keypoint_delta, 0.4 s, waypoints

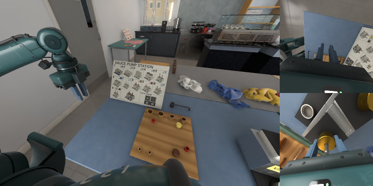R 703 354 101, 0 100 0, -60 0 80, 51. L -245 259 305, 0 100 0, 34 0 94, 17. Base. Camera 519, 0 63 78, 100 0 0

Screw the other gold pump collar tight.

R500500500480500495520500505 B500500500
